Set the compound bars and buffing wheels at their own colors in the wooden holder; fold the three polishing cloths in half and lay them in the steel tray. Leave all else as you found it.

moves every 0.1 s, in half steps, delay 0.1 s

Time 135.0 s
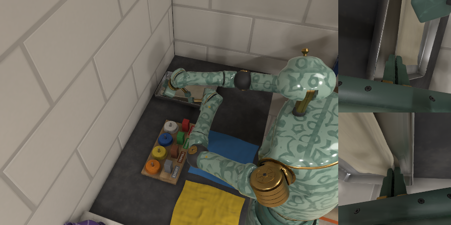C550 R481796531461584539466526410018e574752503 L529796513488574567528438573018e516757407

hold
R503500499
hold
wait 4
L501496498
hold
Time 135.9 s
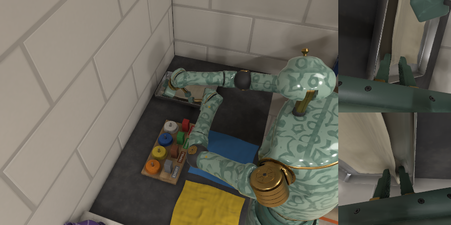C550 R481796531461584539466526410018e574752504 L529796513488574566528438573018e516757407

hold
hold
R501490498 L502490497
R502478497 L503480492
R504468498 L503470488
R505462496500500500503 L504466486500500500504
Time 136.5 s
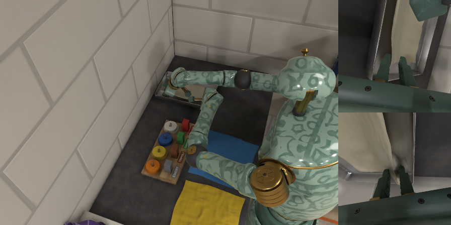C550 R481793531461584539466526410018e574751505 L529793511488574566528438573018e514756406

R507456493497500501500 L507460486497500501500e486478500
R511452491496500499507 L513456484494500501506e487470506
R515452488496500499500 L516454484492500502500
R517454485494500498506 L518454483491500503506
R517458485493500500500 L520458484489500505500
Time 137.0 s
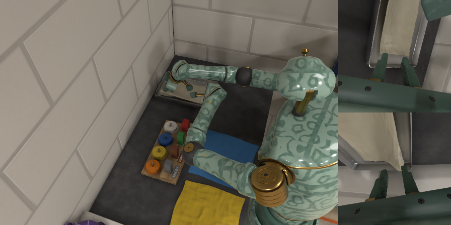C550 R484781528461585536466523409034e576749508 L532782507487577563529442576034e511749407

R516460487493500500504 L519462486491500503504
R515466488494502498500 L515468488492500502500
R511470488496502499500 L512474489493500503500
R508478491497500501500 L510478492495500504500
R506484494497500501500 L508484496496500502500
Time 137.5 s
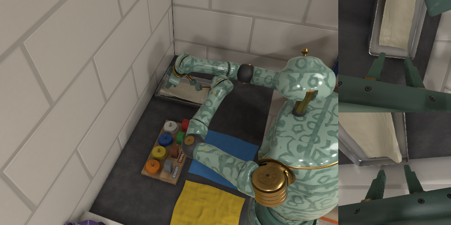C550 R487773525461587532465519408038e577747510 L536774504485580558530448580038e511743410

R504492498 L504492498
R501496498500500500503 L501496498500500500503
hold
hold
hold
